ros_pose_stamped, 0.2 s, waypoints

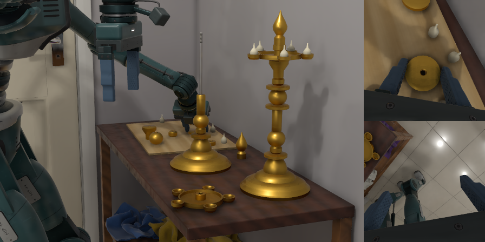R 301 -389 1020, 1 0 -100, -33 -94 -1, 110. L 513 435 747, 22 60 -77, 94 -34 1, 54. Base. Camera 341 -1462 1199, 6 97 -22, 100 -7 0
right_pose: {position: {x: 0.3007, y: -0.3890, z: 1.0200}, orientation: {x: -0.986, y: 0.168, z: -0.002, w: 0.002}}
right_gripper: {position: 0.1100}
left_pose: {position: {x: 0.5126, y: 0.4350, z: 0.7466}, orientation: {x: -0.770, y: -0.541, z: -0.280, w: 0.191}}
left_gripper: {position: 0.0536}
base: {forward: 0.0000, left: 0.0000, turn_left: 0.000}

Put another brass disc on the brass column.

right_pose: {position: {x: 0.3006, y: -0.3889, z: 1.0200}, orientation: {x: -0.986, y: 0.168, z: -0.002, w: 0.002}}
left_pose: {position: {x: 0.5126, y: 0.4349, z: 0.7464}, orientation: {x: -0.770, y: -0.541, z: -0.280, w: 0.191}}
left_gripper: {position: 0.0425}
base: {forward: -0.0001, left: 0.0001, turn_left: 0.000}
